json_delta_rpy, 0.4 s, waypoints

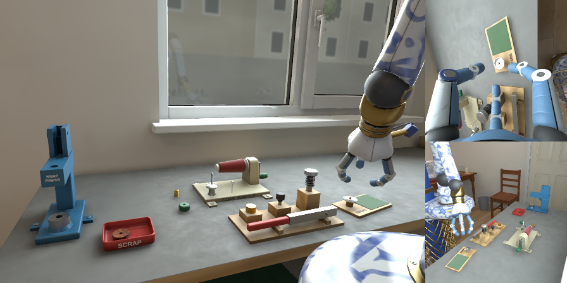R 344 -321 111, 29 -46 -84, -44 71 -55, 49, tips 0 -32 146, 28 16 146, -28 16 146. Base. Camera 58 356 325, 78 -59 -22, -60 -80 3

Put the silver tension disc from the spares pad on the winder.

{"arm": {"position": {"x": 2.4, "y": -3.1, "z": -26.5}, "rotation": {"roll": -0.5, "pitch": -0.6, "yaw": -0.4}, "thumb": {"thumb_x": 0.0, "thumb_y": -0.3, "thumb_z": 0.0}, "index": {"index_x": -0.1, "index_y": 0.0, "index_z": 0.0}, "middle": {"middle_x": 0.0, "middle_y": -0.1, "middle_z": 0.1}}, "base": {"forward": -0.1, "left": -0.2, "turn_left": 0.0}}
